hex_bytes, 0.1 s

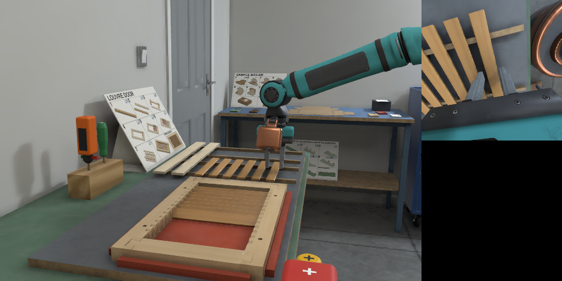R 202 331 1254, 0 100 0, 96 0 -26, 33. Camera 387, 0 20 98, 100 0 0

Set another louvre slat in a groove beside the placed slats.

7FE7FE80C800800800B3A
